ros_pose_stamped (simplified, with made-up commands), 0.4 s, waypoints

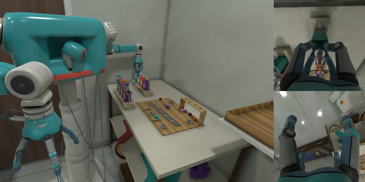R 485 -202 214, 0 0 -100, 0 100 0, 126, tips 0 -73 123, 72 0 123, 0 72 123, -72 0 123. L -169 705 158, 0 0 -100, -42 91 0, 19, tips 0 17 122, 15 0 123, 0 -16 123, -18 0 122. Base. Camera 867 -232 542, -68 62 -40, 66 75 4
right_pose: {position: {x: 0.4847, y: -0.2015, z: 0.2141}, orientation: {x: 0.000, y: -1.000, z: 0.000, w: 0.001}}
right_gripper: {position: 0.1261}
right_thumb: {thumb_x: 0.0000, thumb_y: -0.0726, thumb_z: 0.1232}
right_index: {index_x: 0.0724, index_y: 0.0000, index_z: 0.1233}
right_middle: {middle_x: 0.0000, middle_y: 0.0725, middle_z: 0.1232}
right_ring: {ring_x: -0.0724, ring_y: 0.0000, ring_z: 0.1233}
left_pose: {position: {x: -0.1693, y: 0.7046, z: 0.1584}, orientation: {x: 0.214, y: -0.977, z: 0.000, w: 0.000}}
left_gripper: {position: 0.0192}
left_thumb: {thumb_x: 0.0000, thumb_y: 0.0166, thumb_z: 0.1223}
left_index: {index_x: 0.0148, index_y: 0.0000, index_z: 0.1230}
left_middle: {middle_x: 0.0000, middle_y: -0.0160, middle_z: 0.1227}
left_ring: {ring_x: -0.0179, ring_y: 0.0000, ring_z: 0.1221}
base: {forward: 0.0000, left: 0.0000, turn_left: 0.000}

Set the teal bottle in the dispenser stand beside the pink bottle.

right_pose: {position: {x: 0.4847, y: -0.2017, z: 0.2141}, orientation: {x: 0.000, y: -1.000, z: 0.000, w: 0.001}}
right_thumb: {thumb_x: 0.0000, thumb_y: -0.0725, thumb_z: 0.1232}
right_index: {index_x: 0.0723, index_y: 0.0000, index_z: 0.1233}
right_middle: {middle_x: 0.0000, middle_y: 0.0723, middle_z: 0.1233}
right_ring: {ring_x: -0.0723, ring_y: 0.0000, ring_z: 0.1233}
left_pose: {position: {x: -0.1699, y: 0.7047, z: 0.1486}, orientation: {x: 0.214, y: -0.977, z: 0.000, w: 0.000}}
left_gripper: {position: 0.0044}
left_thumb: {thumb_x: 0.0000, thumb_y: -0.0001, thumb_z: 0.1134}
left_index: {index_x: -0.0101, index_y: 0.0000, index_z: 0.1071}
left_middle: {middle_x: 0.0000, middle_y: 0.0089, middle_z: 0.1077}
left_ring: {ring_x: 0.0050, ring_y: 0.0000, ring_z: 0.1091}
base: {forward: 0.0001, left: 0.0000, turn_left: 0.000}
